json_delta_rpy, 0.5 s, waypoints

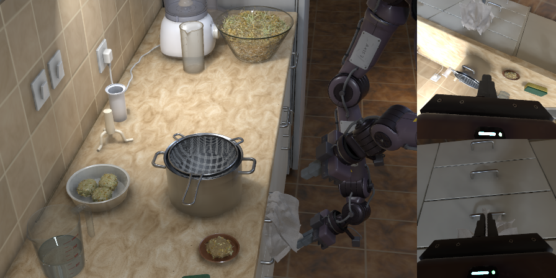R 318 -286 653, 54 -52 -66, 70 71 0, 4. L 456 -122 1077, 29 -63 -72, 61 70 -36, 0. Camera 1318 780 2029, -45 -69 -56, -82 57 -4

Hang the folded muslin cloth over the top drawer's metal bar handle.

{"right": {"position": {"x": 0.2, "y": -0.5, "z": -0.2}, "rotation": {"roll": -0.1, "pitch": -0.1, "yaw": 0.0}, "grip": 0.27}}
